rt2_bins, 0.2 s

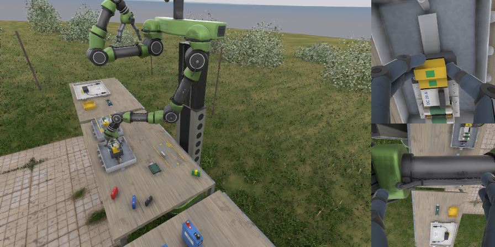R 240 -242 1631, 0 0 -100, 100 0 0, 126, tips 0 -75 146, 12 74 147, -12 74 147. L 523 -73 967, -1 13 -99, 93 -37 -6, 32, tips 0 25 144, 12 -19 145, -12 -30 147. Base. Camera 814 943 1800, -58 -62 -54, -75 66 4

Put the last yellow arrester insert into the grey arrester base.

0 128 128 128 128 128 128 0 128 128 128 128 128 128 128 128 128 128 128 125 128 128 128 220 128 129 129 128 128 128 128 129 127 128 128 128
